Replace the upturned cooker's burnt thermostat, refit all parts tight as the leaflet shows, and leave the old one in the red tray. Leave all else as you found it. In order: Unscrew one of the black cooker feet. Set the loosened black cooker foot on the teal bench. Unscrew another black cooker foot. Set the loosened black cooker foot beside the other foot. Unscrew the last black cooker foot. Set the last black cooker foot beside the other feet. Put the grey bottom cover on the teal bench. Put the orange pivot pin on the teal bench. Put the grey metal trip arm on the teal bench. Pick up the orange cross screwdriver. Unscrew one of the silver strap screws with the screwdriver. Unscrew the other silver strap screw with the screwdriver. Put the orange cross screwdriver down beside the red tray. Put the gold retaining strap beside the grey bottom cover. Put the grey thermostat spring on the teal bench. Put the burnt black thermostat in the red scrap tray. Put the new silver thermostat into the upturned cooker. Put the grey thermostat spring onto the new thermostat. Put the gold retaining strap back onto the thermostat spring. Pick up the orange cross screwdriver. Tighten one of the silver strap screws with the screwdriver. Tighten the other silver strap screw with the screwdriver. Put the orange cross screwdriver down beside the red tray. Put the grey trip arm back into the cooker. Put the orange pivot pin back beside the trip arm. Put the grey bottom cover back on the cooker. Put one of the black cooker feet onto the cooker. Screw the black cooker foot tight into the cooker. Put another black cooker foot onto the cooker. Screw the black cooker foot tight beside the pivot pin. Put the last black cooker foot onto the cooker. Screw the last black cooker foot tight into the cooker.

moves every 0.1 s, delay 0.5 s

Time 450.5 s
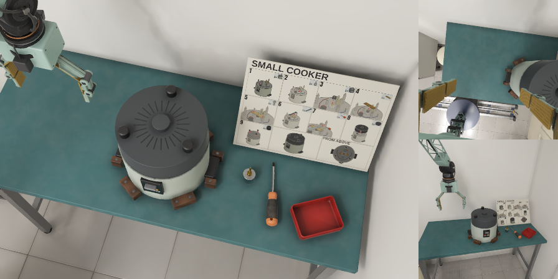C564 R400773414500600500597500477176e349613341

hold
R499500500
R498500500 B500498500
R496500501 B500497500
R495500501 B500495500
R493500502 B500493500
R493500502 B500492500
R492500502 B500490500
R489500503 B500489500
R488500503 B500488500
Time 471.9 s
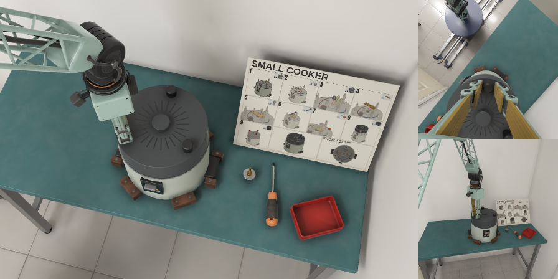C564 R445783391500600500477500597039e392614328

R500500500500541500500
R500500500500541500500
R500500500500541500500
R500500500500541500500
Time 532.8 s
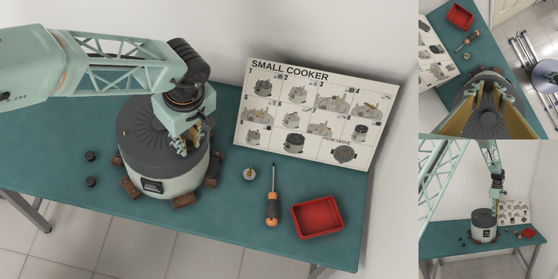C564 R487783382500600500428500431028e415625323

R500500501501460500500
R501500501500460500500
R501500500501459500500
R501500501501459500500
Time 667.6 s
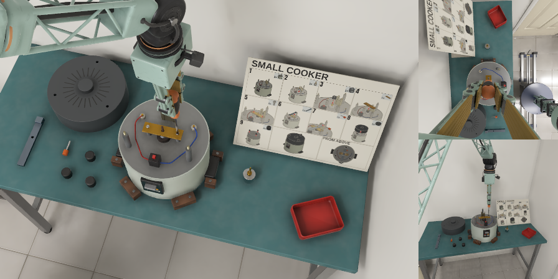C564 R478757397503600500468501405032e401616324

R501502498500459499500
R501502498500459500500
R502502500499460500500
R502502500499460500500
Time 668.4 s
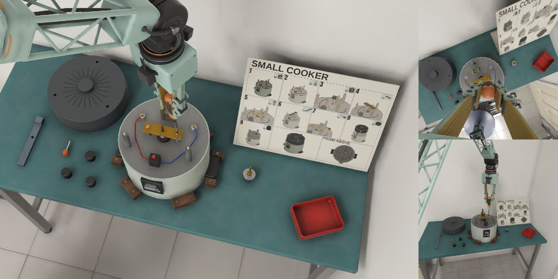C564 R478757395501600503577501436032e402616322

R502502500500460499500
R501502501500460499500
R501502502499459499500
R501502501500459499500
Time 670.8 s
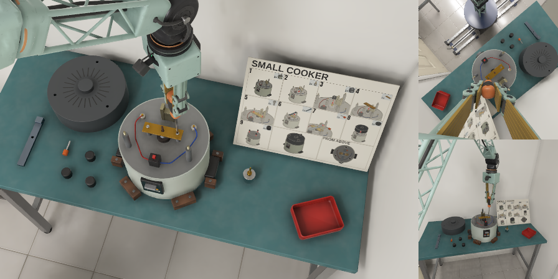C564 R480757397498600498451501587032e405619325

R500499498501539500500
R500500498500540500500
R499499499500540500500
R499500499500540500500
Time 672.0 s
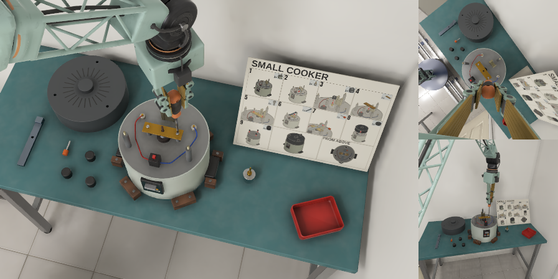C564 R479756395499600502589500547032e404617322

R499500500500540500500
R499500501500540500500
R499500501500540500500
R499499501500540500500
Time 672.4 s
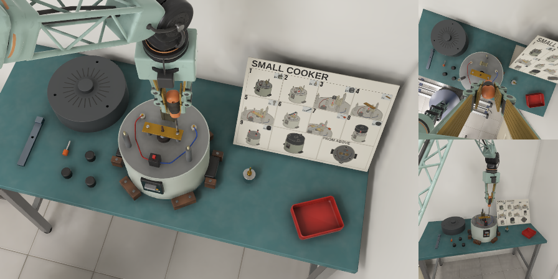C564 R479756395500600502599500489032e402616322

R499499501500540500500
R499500502500540500500
R500500502500540500500
R500500502500540500500
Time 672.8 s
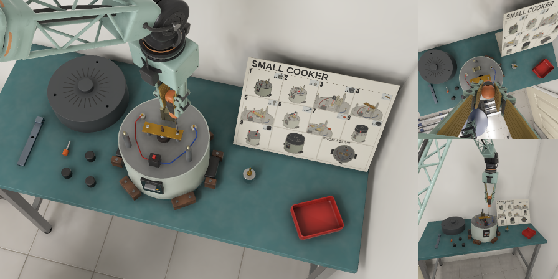C564 R478756395502600502576500434032e401615322

R500500501500540500500
R500500501500540500500
R500500501501540500500
R501500501501540500500
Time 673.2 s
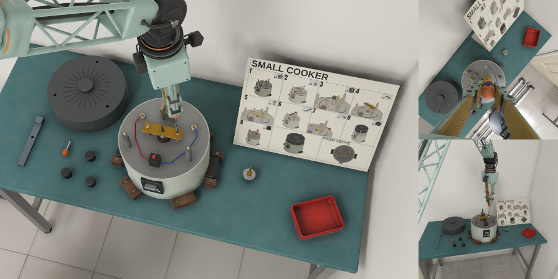C564 R478756396502600501525500403032e401616323

R501500501500540500500
R501500501500539500500
R501500501500537500500
R501499501500523500500
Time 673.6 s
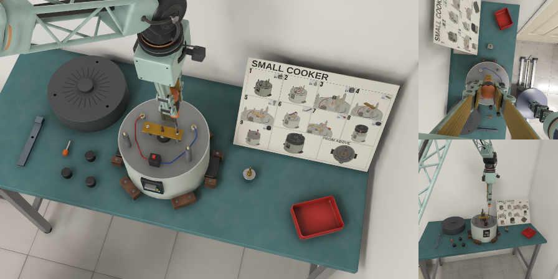C564 R478756396502600499466500406032e401616324

R500500501500508500500
hold
hold
R500499500500500500500
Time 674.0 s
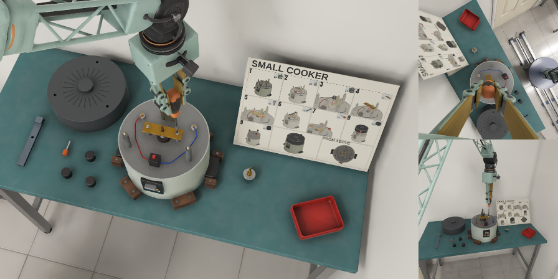C564 R478756397502600498419500442032e402617325

R500501500
R500504500
R500507500500497500500
R500504499500484500500
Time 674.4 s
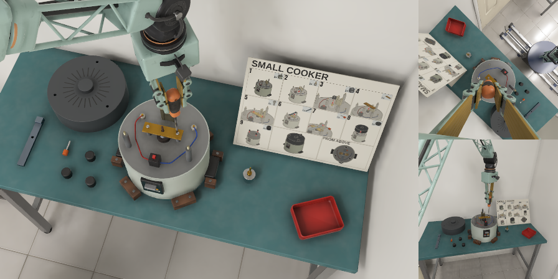C564 R479756397501600498408500460032e402618325

R499502499500469500500
R499502499500461500500
R499502499499459500500
R499502499499459500500
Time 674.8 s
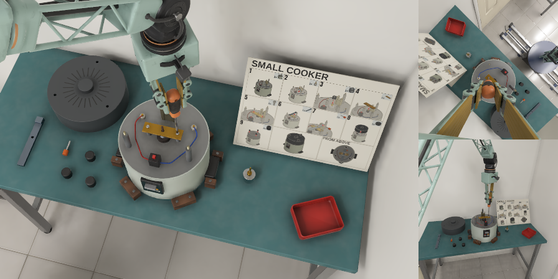C564 R479757397502600498409501459032e402618326

R499502499500459500500
R500502498500460500500
R500502499499460500500
R500502499499459500500
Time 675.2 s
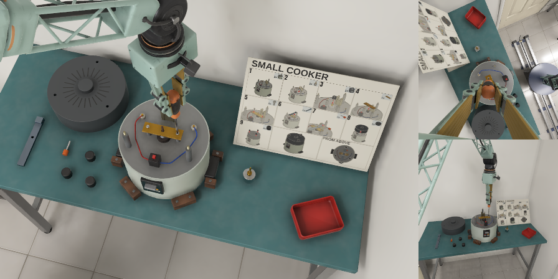C564 R478757397502600499436501423032e402617325

R500502499499459500500
R501502498499460500500
R501502499499460500500
R501502498499460500500
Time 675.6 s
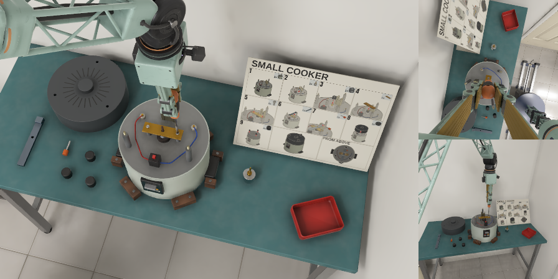C564 R478757396503600501490501400032e401616324

R501502499499460500500
R501502499499460500500
R502502499500459500500
R502502499500459500500
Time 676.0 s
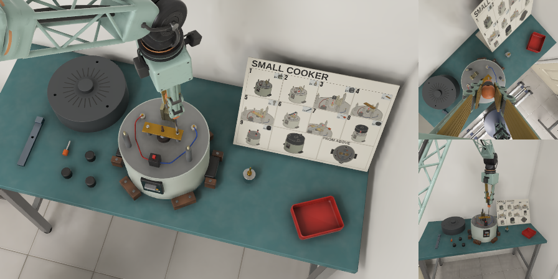C564 R478757396502600502549501413032e401616323

R502502499500460500500
R502502500500460499500
R502502500499460499500
R502502500500459499500
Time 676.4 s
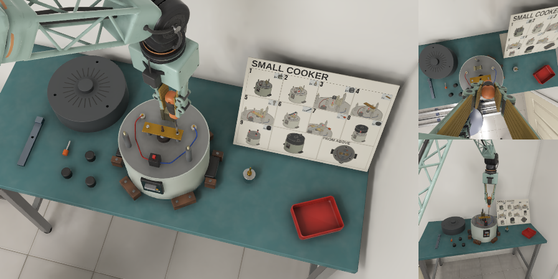C564 R478757395501600502589500455032e402616322

R501502500500459499500
R501502501500460499500
R502502502499460499500
R502502502499460500500
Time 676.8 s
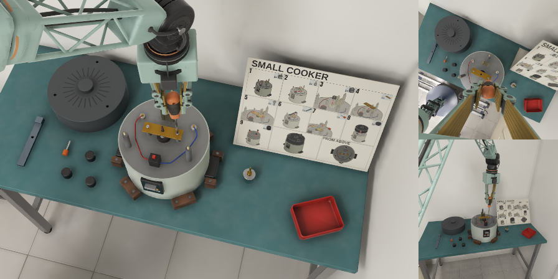C564 R479757395499600503599501514032e403617322

R501502501500459500500
R500502500501459500500
R500502501501460499500
R501502501500460500500
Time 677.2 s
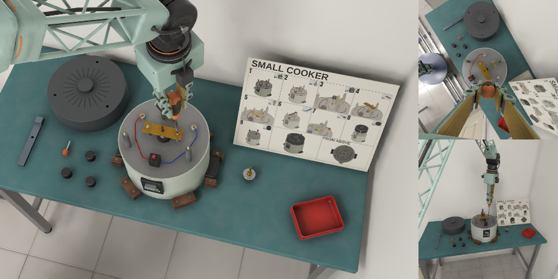C564 R479757395498600501574500567032e404617323

R501502502500460500500
R500502501500459500500
R499502501500462500500
R500502501500476500500
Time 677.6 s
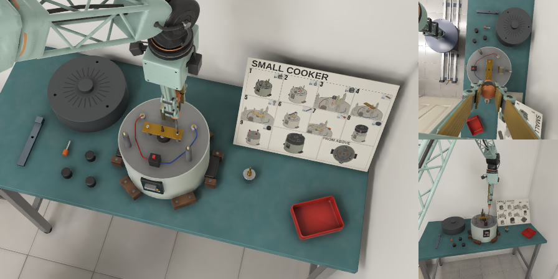C564 R480757396498600500522500598032e405619324

hold
hold
hold
R500498500
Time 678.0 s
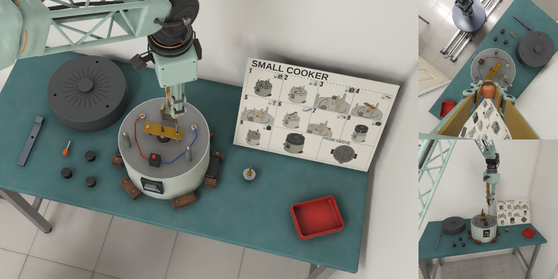C564 R480757396498600499464501593032e405619325

R500495500500503500500
R500494499500517500500
R501497499500532500500
R501500499500539500500
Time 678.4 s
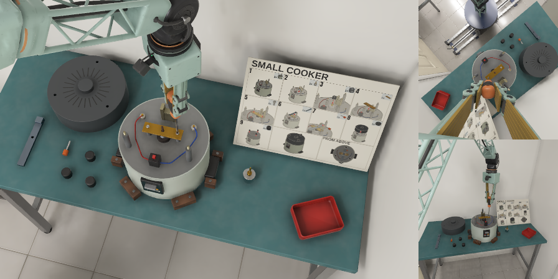C564 R480757397498600498451501587032e405619326

R500500498500540500500
R500499498500539500500
R500499498500539500500
R500500499500540500500
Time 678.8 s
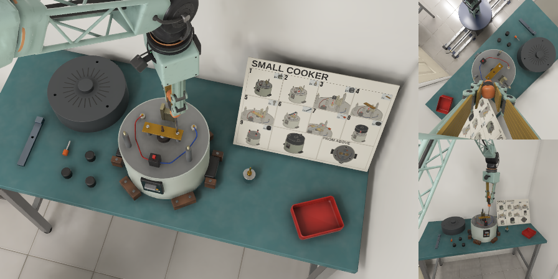C564 R480755397498600499466501594032e404619325

R499500499500540500500
R499499499500540500500
R499500499500539500500
R499500499500539500500
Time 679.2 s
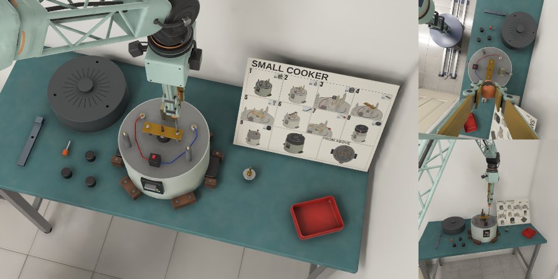C564 R480755396498600500525501597032e405618324

R498500500500540500500
R498499500500540500500
R498500500500540500500
R499500500500540500500
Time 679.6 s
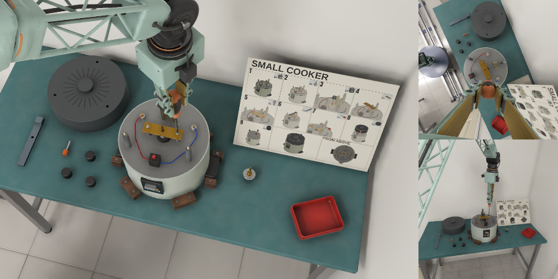C564 R480755395498600501575501566032e404617323

R499500500500540500500
R499500500500540500500
R499500500500540500500
R499499501500540500500
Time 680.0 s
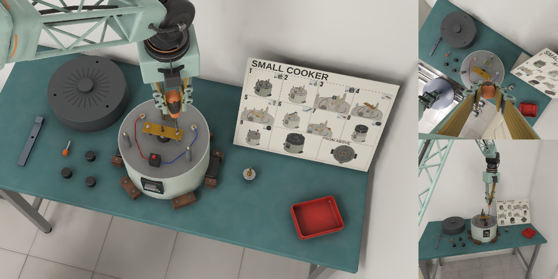C564 R479755395499600502599500512032e403616322

R499499501500540500500
R499500501500540500500
R499500501500540500500
R499499502500540500500
